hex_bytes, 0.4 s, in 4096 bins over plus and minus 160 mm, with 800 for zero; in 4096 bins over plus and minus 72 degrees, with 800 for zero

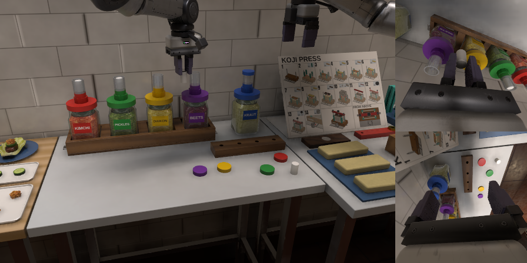R 308 166 984, 0 100 -1, 31 -1 -95, 94. L -43 251 957, 0 100 0, -92 0 -39, 20. Base. Camera 515, 0 44 90, 100 0 0

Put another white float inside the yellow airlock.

8008008008008008000004CAA9072B800800800D3F800800800
